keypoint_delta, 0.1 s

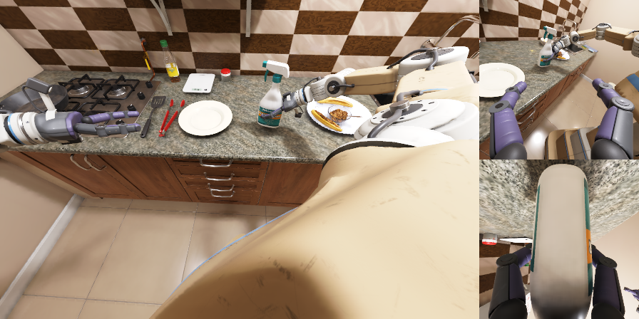R 114 458 594, -78 59 22, -29 -2 -96, 44, tips 0 -30 146, 0 30 146. L -251 251 295, 87 24 44, 50 -35 -79, 110, tips 0 63 146, 0 -63 147. Camera 553, 0 81 58, 100 0 0

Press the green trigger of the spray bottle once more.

R508521506496500486504500514t500527491i500460483 L500500500502498496498501503t500500500i500499500
